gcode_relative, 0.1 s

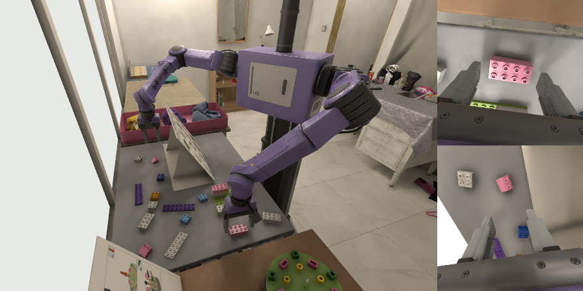R 441 -420 153, 0 0 -100, -82 58 0, 47. L 489 134 39, 0 0 -100, 81 -58 0, 83. Base. Camera 904 400 667, -64 -56 -53, -65 76 0

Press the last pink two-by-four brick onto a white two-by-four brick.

T2 G91 G1 X0.3 Y-0.7 Z-4.9
